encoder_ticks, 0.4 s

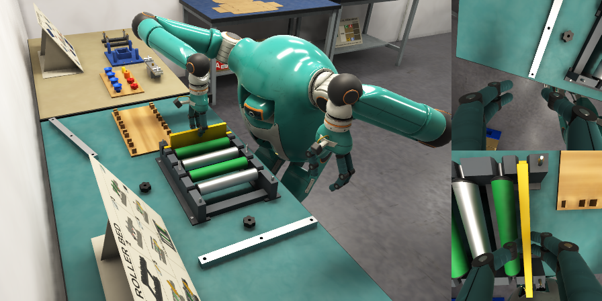R joints 129 55 -85 125 -75 80 21, 366 -55 100, 1 -1 -100, -25 -97 0, 5, tips 0 -12 144, 12 11 146, -12 11 146. L joints 2 96 52 115 -72 113 -57, 343 437 191, 1 0 -100, 0 -100 0, 46, tips 0 33 146, 12 -30 147, -12 -30 147. Torso joints 390. Base. Camera 1018 825 765, -55 -62 -56, -76 65 2
3515,2673,1083,3476,1195,2954,2287,5,0,-12,144,12,11,146,-12,11,146,2075,3141,2642,3357,1226,3332,1400,46,0,33,146,12,-30,147,-12,-30,147,390,0,0,2048

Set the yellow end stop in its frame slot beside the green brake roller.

3515,2674,1084,3477,1194,2953,2288,6,0,-14,145,12,13,146,-12,12,146,2075,3141,2642,3357,1226,3332,1400,46,0,32,146,12,-31,147,-12,-31,147,390,0,0,2048
